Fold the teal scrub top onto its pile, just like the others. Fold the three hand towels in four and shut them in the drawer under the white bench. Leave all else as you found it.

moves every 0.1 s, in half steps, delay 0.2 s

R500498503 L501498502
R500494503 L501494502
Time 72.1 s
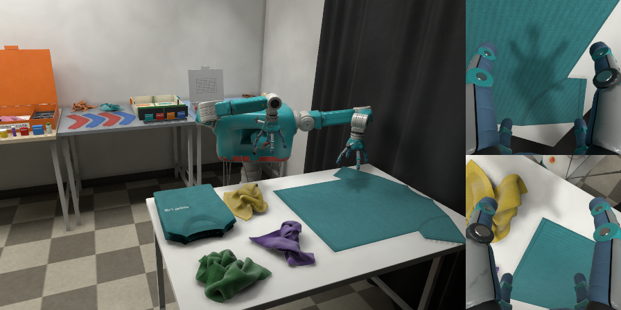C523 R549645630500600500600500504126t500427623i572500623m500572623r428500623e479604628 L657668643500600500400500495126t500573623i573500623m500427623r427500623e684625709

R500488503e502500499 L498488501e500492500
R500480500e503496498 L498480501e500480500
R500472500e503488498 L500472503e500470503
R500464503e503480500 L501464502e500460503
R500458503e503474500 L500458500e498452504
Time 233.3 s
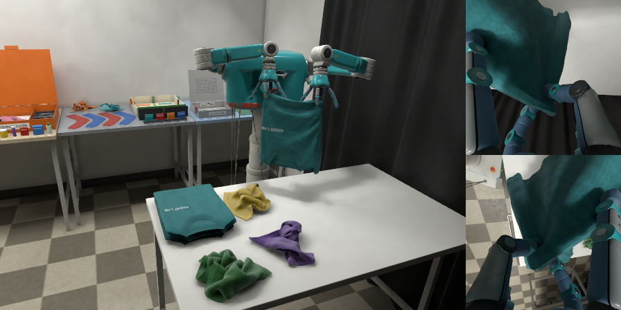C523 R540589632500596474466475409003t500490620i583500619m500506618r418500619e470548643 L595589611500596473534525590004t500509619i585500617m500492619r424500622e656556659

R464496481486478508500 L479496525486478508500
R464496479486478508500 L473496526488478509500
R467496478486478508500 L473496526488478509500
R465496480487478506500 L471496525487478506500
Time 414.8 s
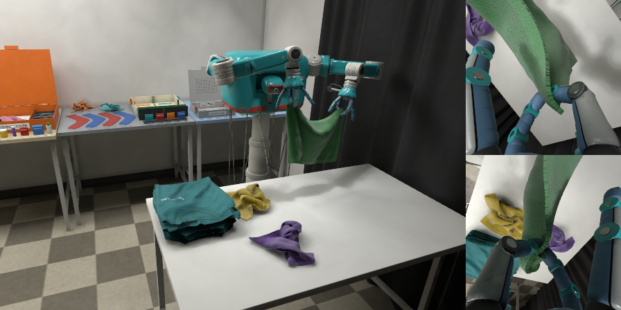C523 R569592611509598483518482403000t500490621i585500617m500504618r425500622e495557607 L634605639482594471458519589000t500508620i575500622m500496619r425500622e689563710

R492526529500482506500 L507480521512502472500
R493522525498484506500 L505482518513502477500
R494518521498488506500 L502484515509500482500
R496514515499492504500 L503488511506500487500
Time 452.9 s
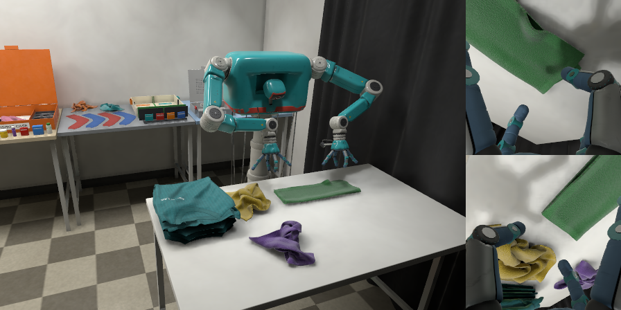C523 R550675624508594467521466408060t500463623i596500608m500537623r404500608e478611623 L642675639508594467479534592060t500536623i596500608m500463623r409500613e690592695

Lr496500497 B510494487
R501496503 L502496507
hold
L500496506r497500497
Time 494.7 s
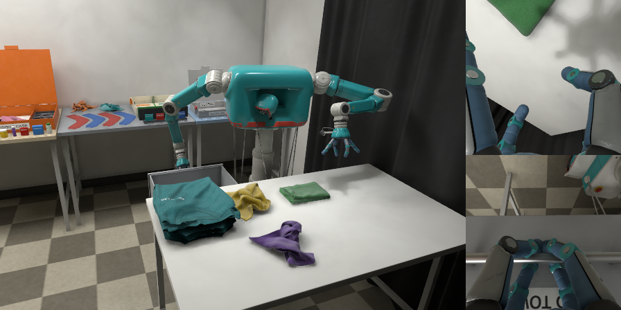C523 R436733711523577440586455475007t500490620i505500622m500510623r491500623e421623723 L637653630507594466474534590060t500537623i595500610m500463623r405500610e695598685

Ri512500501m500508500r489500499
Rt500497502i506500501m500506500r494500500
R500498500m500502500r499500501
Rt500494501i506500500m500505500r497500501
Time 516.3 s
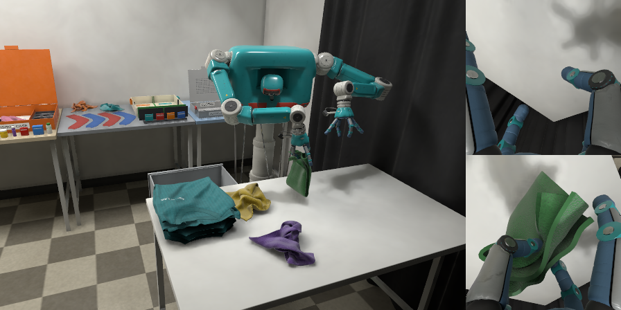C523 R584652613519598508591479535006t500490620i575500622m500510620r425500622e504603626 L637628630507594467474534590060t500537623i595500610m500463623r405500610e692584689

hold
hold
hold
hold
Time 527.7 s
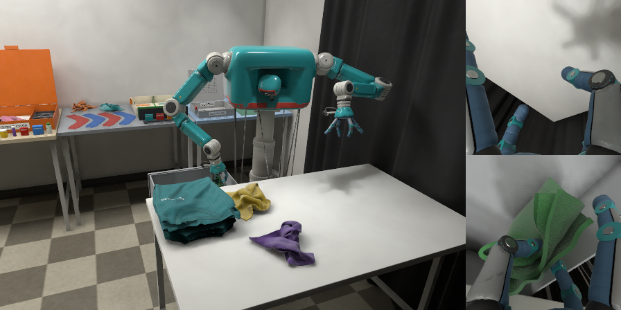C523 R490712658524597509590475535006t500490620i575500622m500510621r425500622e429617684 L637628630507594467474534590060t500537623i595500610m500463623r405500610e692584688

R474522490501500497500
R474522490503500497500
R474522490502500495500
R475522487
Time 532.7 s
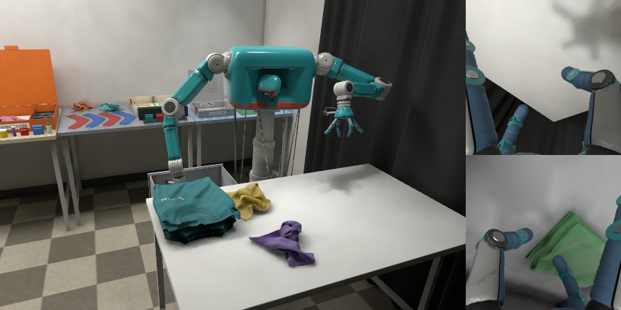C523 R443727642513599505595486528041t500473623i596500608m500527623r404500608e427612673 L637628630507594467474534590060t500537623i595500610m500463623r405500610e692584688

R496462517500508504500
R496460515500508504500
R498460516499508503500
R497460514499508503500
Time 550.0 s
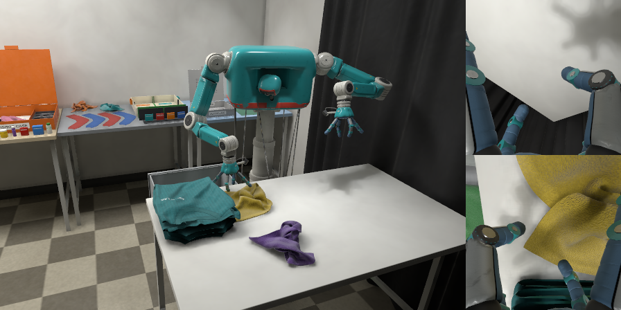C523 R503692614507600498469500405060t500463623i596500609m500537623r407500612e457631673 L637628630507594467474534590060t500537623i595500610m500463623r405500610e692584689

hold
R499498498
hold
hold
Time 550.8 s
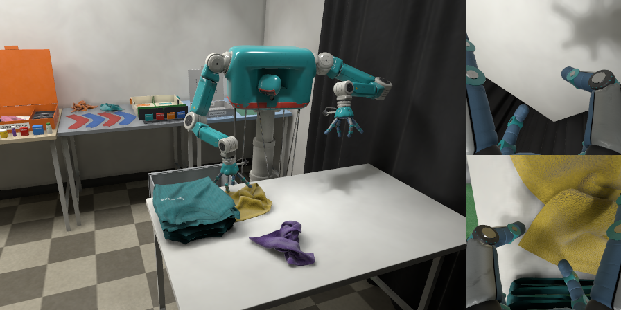C523 R503693613507600498469500405060t500463623i596500609m500537623r407500612e458631672 L637628630507594467474534590060t500537623i595500610m500463623r405500610e692584689

R496512502
R498514501
R500516500
R500514500
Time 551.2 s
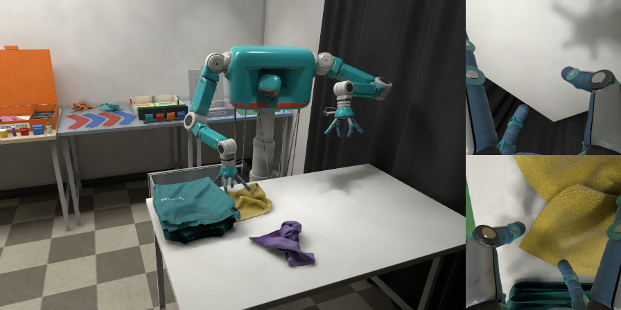C523 R502697613507600498469500405060t500463623i596500609m500537623r407500612e458631673 L637628630507594467474534590060t500537623i595500610m500463623r405500610e692584689

R501512502
R500510500
R500506500
R501504502
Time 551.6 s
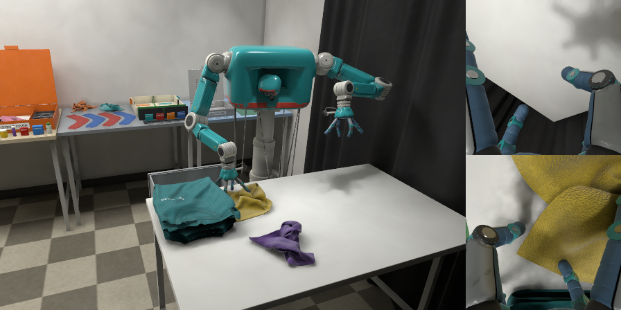C523 R502699613507600497469500405059t500463623i596500609m500536623r407500612e459632672 L637628630507594467474534590060t500537623i595500610m500463623r405500610e692584689

hold
Rm500502501
Rt500501500m500501501
Rt500505499i499500501m500494500r497500497
Rt500502500i501500500m500499501r496500497
Rt500506499i499500501m500492499r497500497
Rt500502500i500500499m500498501r496500497
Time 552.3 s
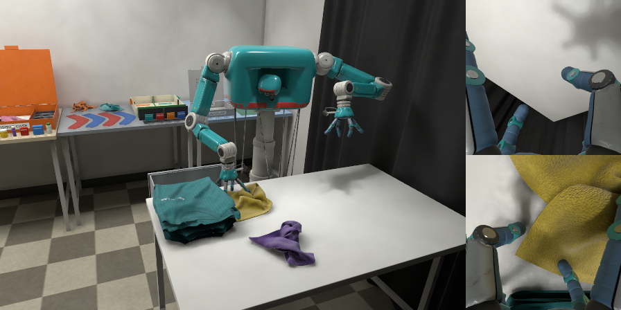C523 R502700612507600497469499405055t500466623i596500609m500534622r408500612e459632672 L637628630507594467474534590060t500537623i595500610m500463623r405500610e692584689

Rt500506499i499500500m500491499r498500498
Rt500513496i498500502m500481495r500500499
Rt500516494i496500503m500477492r503500503
Rt500512496i495500504m500483494r505500504
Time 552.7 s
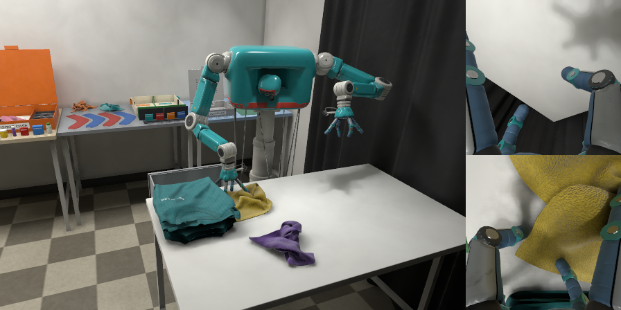C523 R502700612507600497469499405040t500473622i593500612m500526621r407500612e459632672 L637628630507594467474534590060t500537623i595500610m500463623r405500610e692584689

R501500502t500505499i494500504m500495499r505500503
Rt500500502i495500504m500503503r504500503
Rt500498503i497500502m500505504r502500501
Rt500495503i503500498m500508504r497500498
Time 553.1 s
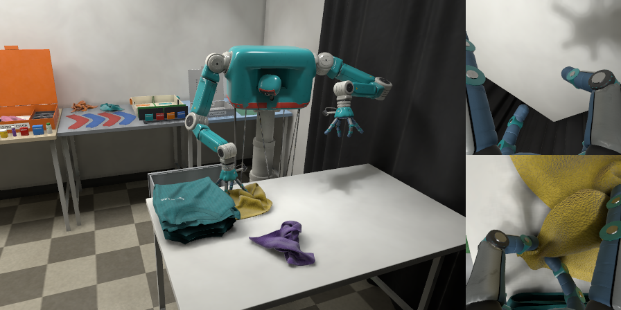C523 R502700613507600498469500405015t500484618i588500615m500512617r412500616e459632672 L637628630507594467474534590060t500537623i595500610m500463623r405500610e692584689

Rt500492503i504500497m500511504r493500494
Rt500492502i506500495m500512504r492500493
Rt500493502i504500497m500512504
Rt500495501i503500497m500511504r494500495
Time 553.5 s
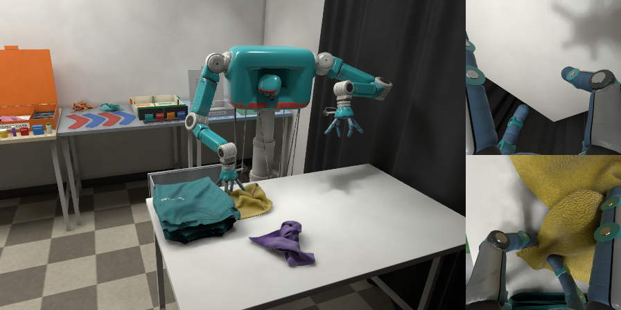C523 R502700613507600498469500405029t500477622i590500614m500519620r410500614e459632672 L637628630507594467474534590060t500537623i595500610m500463623r405500610e692584689

Rt500503500i506500495m500501502
Rt500509497i504500497m500493498r497500498
Rt500514495i501500499m500485494r502500501
Rt500513495i496500503m500484493r506500505
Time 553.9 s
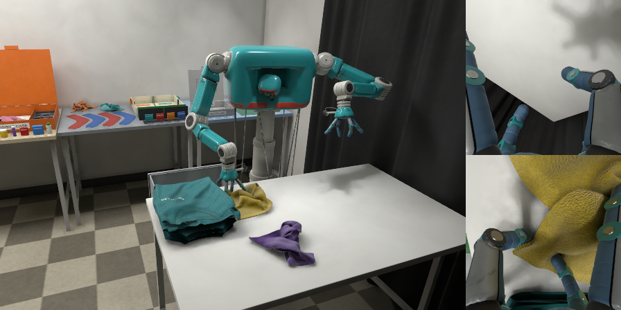C523 R502700612507600497469499405031t500477622i593500612m500521621r405500610e459632672 L637628630507594467474534590060t500537623i595500610m500463623r405500610e692584689

Rt500513494i494500504m500483491
Rt500508497i495500504m500490496r505500504
Ri494500504r505500504
Rt500504499i494500504m500494499
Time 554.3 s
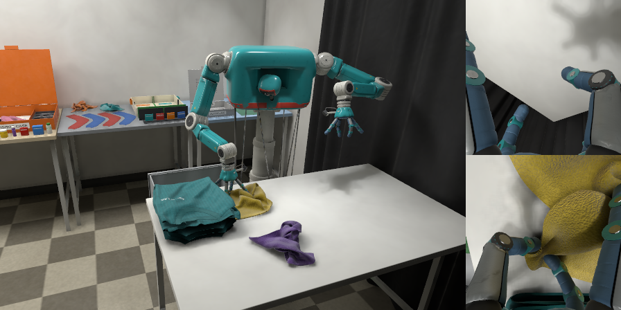C523 R502700613507600498469500405006t500489618i589500614m500508616r410500614e459632672 L637628630507594467474534590060t500537623i595500610m500463623r405500610e692584689

Rt500508497i495500503m500491496r503500502
Rt500509496i495500503m500490495r503500502
Rt500510496i495500503m500489495
hold
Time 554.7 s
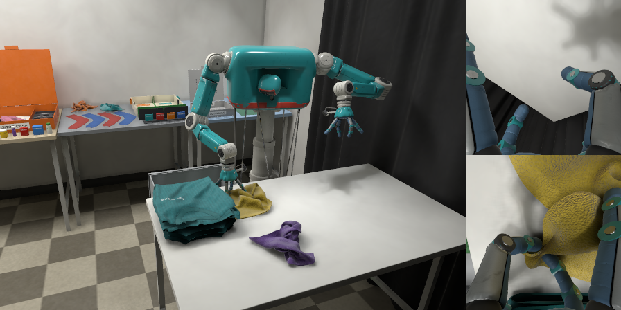C523 R502700613507600498469500405004t500490620i583500619m500507617r414500617e459632672 L637628630507594467474534590060t500537623i595500610m500463623r405500610e692584689

Rt500512494m500485492
Rt500517489m500478485
Rt500518488m500477483
Rm500477482
Rt500518488
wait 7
R503492501500498500500 L498498501498500501500t500498500i501500499m500504499r499500499
R505480502 L497498499497500503500t500494499i499500501m500510498r501500501
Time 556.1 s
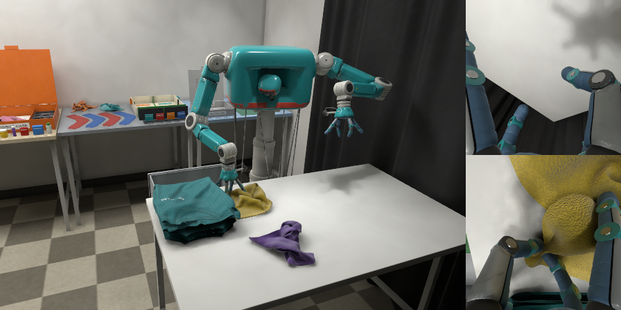C523 R502700613507600498469500405002t500491620i580500620m500507619r415500618e459632672 L637628630507594466474534590060t500537623i595500610m500463623r405500610e692584689

R510464502498496501500 L497498497495500504500t500499500i502500498m500501500r498500498
R512452502499496503500 L495498498492502508500i502500498r498500498
R516444502499494503500 L492498497491502508500m500495501
R520438500499494503500 L492498497491502510500i502500498r498500498
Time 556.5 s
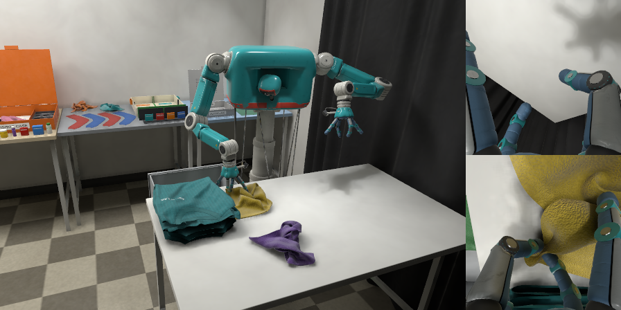C523 R504694613506600497472499404002t500491620i580500620m500507619r417500619e458632672 L636628629503593463473536589054t500534623i595500610m500467623r405500610e693585690

R522434501498494501500 L489498494490502513500
R523434499496494502500 L489498494492502517500
R525436498494494501500 L489498494493502518500
R527436497494492501500m500476482 L489500494494502520500
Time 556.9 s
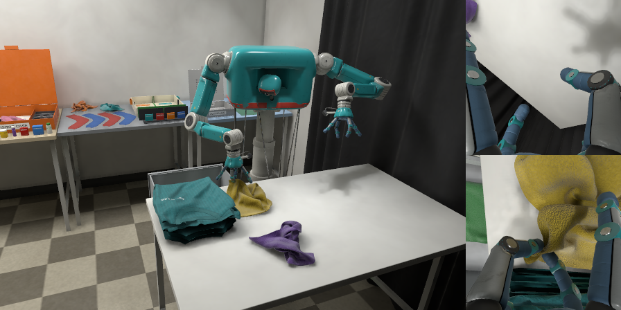C523 R509679612504600495476496403002t500491620i580500620m500507619r417500619e459631669 L633628627493590457470539587057t500535623i595500610m500464623r406500610e694585695

R529436496494492502500 L487502495492502521500
R529436496494494502500 L489500494491502519500
R531438495494494501500t500518487m500476481 L489500494493502518500
R530438494494494501500 L486500493494502520500
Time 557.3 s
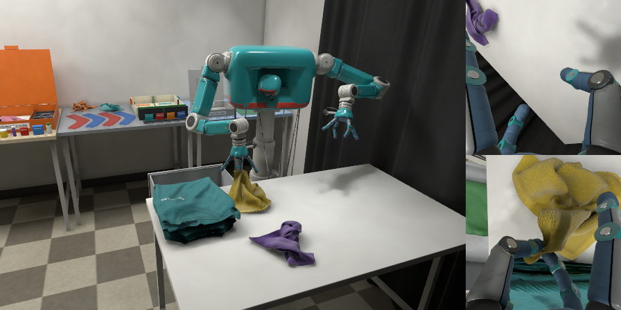C523 R515665611504600491481492402002t500491621i580500620m500507619r417500619e462630664 L630629626479585452466540585057t500535623i595500610m500464623r406500610e694585700

R529438492494494501500e518490462 L484502494494502520500
R529438492494492502500e517486458 L485502491493502518500
R529438492494492502500e510478448 L485502491493502518500
R527438492496494500500e501468438 L484502494491502519500
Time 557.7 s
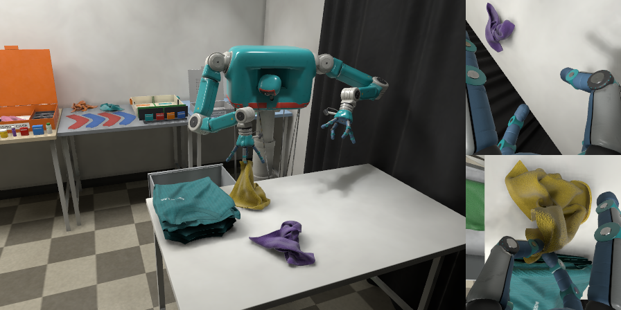C523 R521654610503599487486487402002t500491620i580500620m500507619r417500619e466628657 L627629624468580449462539584057t500535623i595500610m500464623r406500610e694587704

R525438493494494501500e497462434 L484502494492502521500
R525438491494494502500e497454429 L483500492494502520500
R525436491494494502500e496444425 L484500489497504519500
R524436490492494501500e497436427 L486502489499504518500
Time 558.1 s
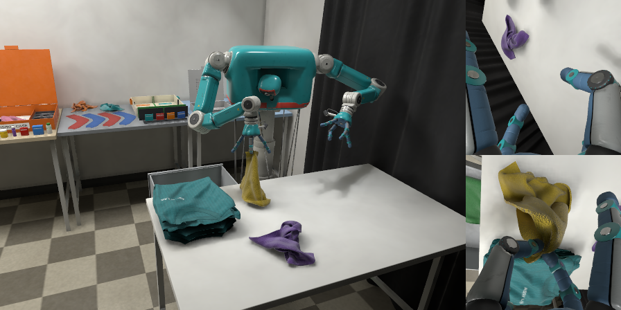C523 R528639607503598482491482402002t500491620i580500620m500507619r417500619e466620643 L623630622454570445457537582057t500535623i595500610m500464623r406500610e693590707

R524436490492494501500e501434432 L486502489499504518500
R523436492492496501500e507434436 L483502492498504520500
R522436490490496502500e512434442 L483502492498504520500
R521436489490494502500e514434448 L484502489500504520500
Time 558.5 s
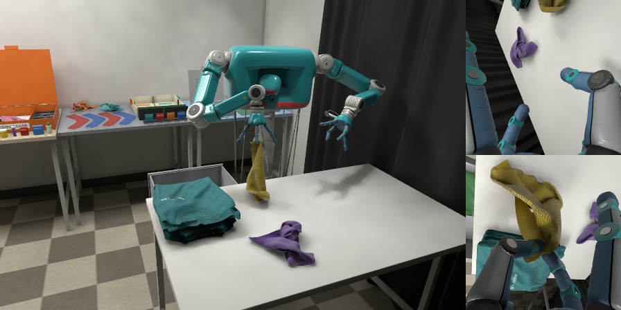C523 R533626605502597476495476403002t500492620i580500620m500507619r417500619e467606628 L620631619443562446455531584057t500535623i595500610m500464623r406500610e692592707

R521436489492494501500e517432453 L484500487499504518500
R521436489493496503500e518432457 L484502489499504518500
R521436489493496503500e520430461 L484502489500504520500
R521436489490496502500e517424464 L484502489500504520500
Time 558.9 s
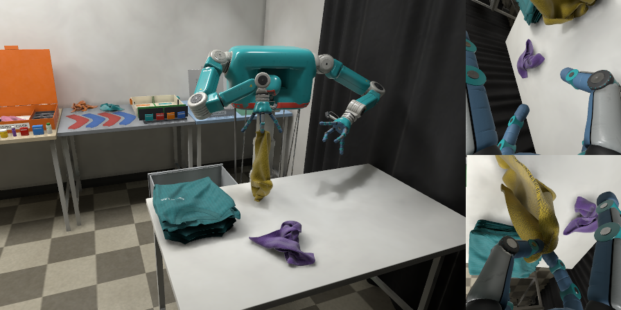C523 R538613602501595470499470405002t500492620i580500620m500507619r417500619e470592617 L616631616434553448453525585057t500535623i595500610m500464623r406500610e691594705

R521436489490494502500e512414467 L484502487500506520500
R520434487492494501500e511408471 L482500488499506518500
R519434488492496501500e512408477 L483502490499504518500
R519436489490496502500e513408484 L483502490500504520500
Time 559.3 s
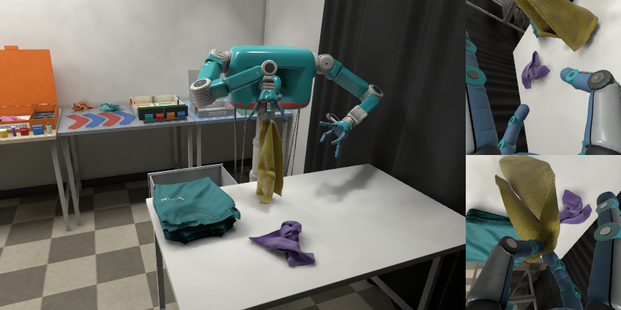C523 R542601599501593464502464407002t500492620i580500620m500507619r417500619e473574610 L613632614426544450454519586057t500535623i595500610m500464623r406500610e688599703

R518434490491496504500e508404488 L484502489500504520500
R517434488493496503500e513406494 L484502489499504518500
R517434488493496503500e513408501 L482504488498504516500
R517434488490494502500e509406507 L481502486498504516500
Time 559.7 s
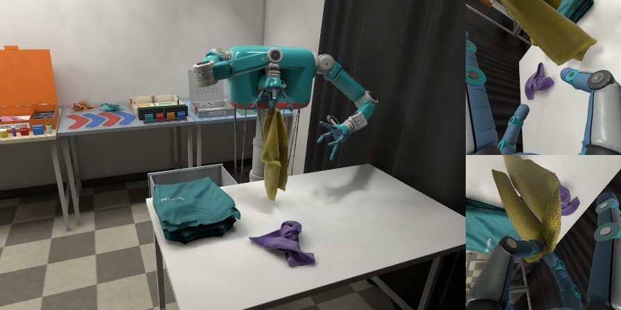C523 R546587596500591458506458409002t500492620i580500620m500507619r417500619e476554607 L609633611418533452454513588057t500535623i595500610m500464623r406500610e682608703

R516436491490494502500e510408513 L480504489500504515500
R515432489490496502500e511420515 L482500488500504515500
R515432489491496504500e516428517 L482502488499504518500
R515434489491496504500e516438517 L482504488499504518500
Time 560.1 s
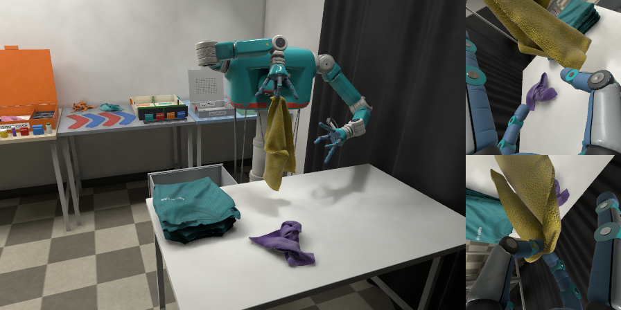C523 R550572593500587451510451413002t500492620i580500620m500507620r417500619e478534610 L605634608413521455456508589057t500535623i595500610m500464623r406500610e676614700

R515434489490496502500e518450516 L482504488498504516500
R516434491490496502500t500517488e516464513 L482502488498504516500
R514440492493496503500 L483502490500504515500
R510446493493496503500 L483500492501502513500
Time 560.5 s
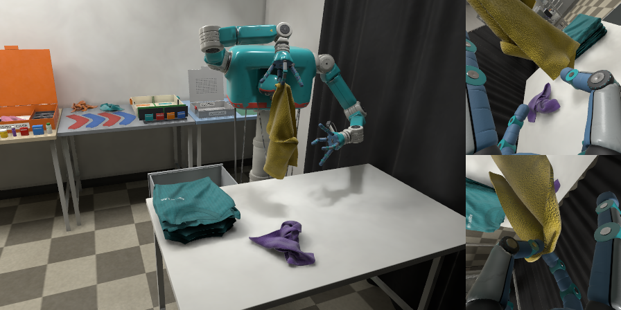C523 R553560591500584446513446417002t500492620i580500620m500507620r417500619e482523613 L601635606410511457458503591057t500535623i595500610m500464623r406500610e668620698

R507458495494498502500e509476511 L489500494500502509500
R505472496496498502500e505476511 L492500497499502507500
R504484498
hold
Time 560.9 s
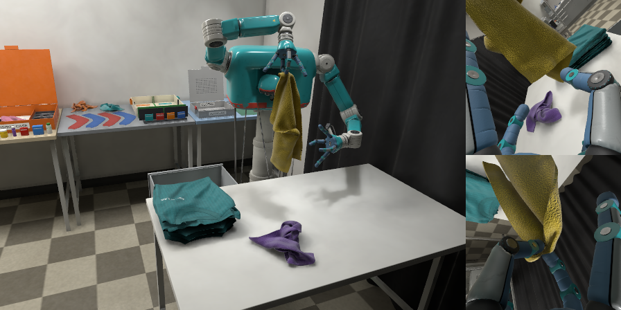C523 R554551589499582443516444419002t500492620i580500620m500507620r417500619e484518615 L598635604409503459459500591057t500535623i595500610m500464623r406500610e663623696

R499498503
hold
hold
hold
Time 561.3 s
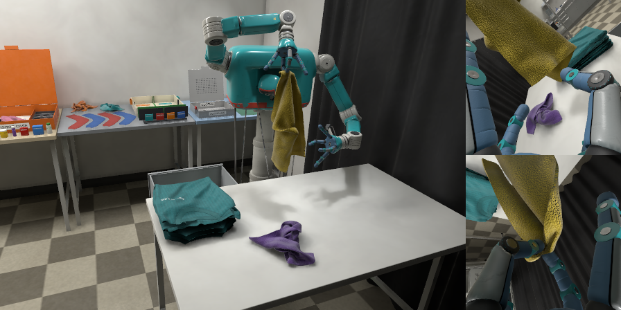C523 R554550589499582443516444419002t500492620i580500620m500507620r417500619e484517615 L598635604409503459459500591057t500535623i595500610m500464623r406500610e663623696

hold
hold
R499496503
hold
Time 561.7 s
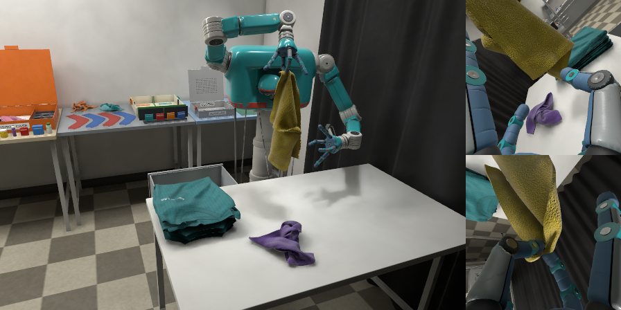C523 R554551589499582443516444419002t500492620i580500620m500507620r417500619e484517615 L598635604409503459459500591057t500535623i595500610m500464623r406500610e663623696

hold
hold
E504496
E524481
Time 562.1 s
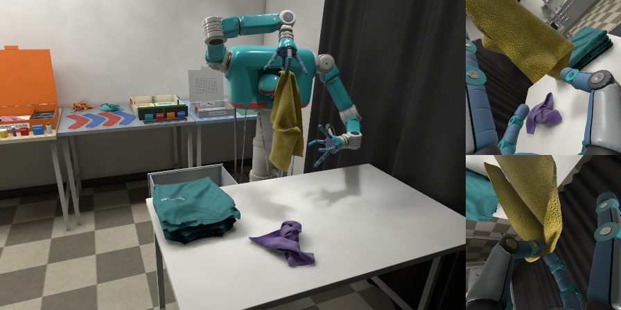C523 R554550589499582443516444419002t500492620i580500620m500507620r417500619e484517616 L598635604409503459459500591057t500535623i595500610m500464623r406500610e663623696

E555457
E586433
E603420
E599423
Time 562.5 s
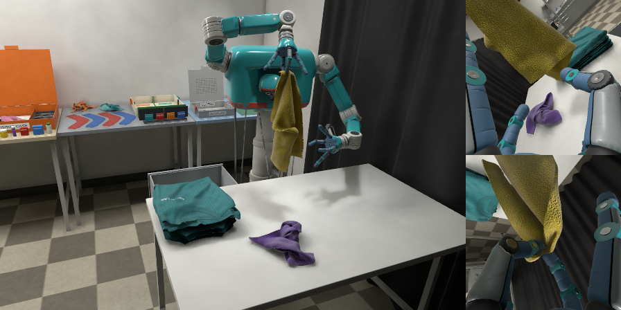C523 R554550589499582443516444419002t500492620i580500620m500507620r417500619e484517616 L598635604409503459459500591057t500535623i595500610m500464623r406500610e663623696

E574442
hold
hold
hold
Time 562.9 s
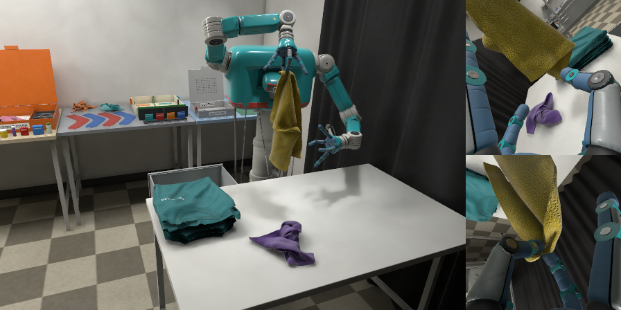C523 R554550589499582443516444419002t500492620i580500620m500507620r417500619e484517616 L598635604409503459459500591057t500535623i595500610m500464623r406500610e663623696

hold
hold
hold
hold
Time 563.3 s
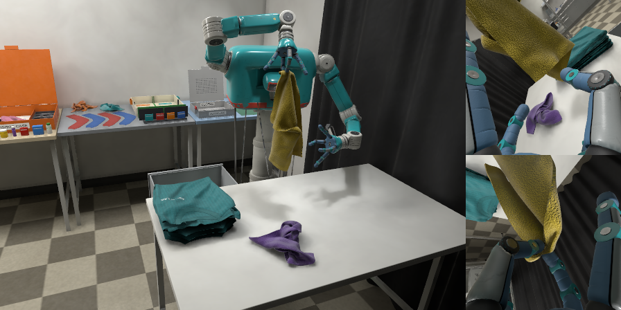C523 R554550589499582443516444419002t500492620i580500620m500507620r417500619e484517616 L598635604409503459459500591057t500535623i595500610m500464623r406500610e663623696

hold
hold
hold
hold
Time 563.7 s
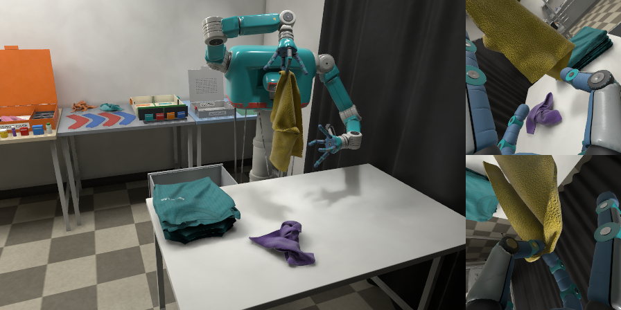C523 R554550589499582443516444419002t500492620i580500620m500507620r417500619e484517616 L598635604409503459459500591057t500535623i595500610m500464623r406500610e663623696

hold
hold
hold
hold
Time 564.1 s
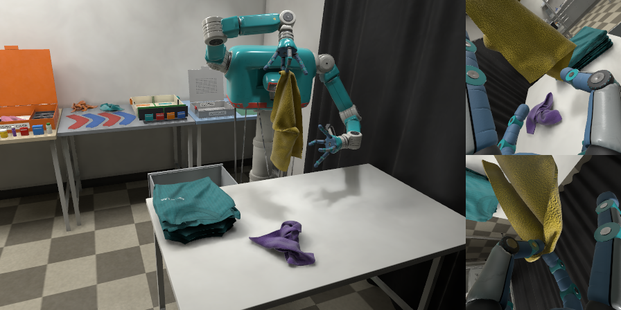C523 R554550589499582443516444419002t500492620i580500620m500507620r417500619e484517616 L598635604409503459459500591057t500535623i595500610m500464623r406500610e663623696

hold
hold
hold
hold
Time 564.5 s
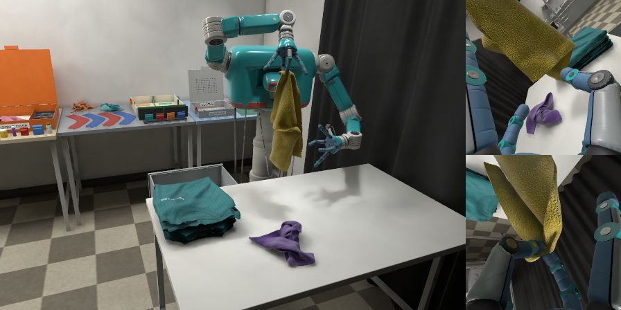C523 R554550589499582443516444419002t500492620i580500620m500507620r417500619e484517616 L598635604409503459459500591057t500535623i595500610m500464623r406500610e663623696

hold
hold
hold
hold
hold
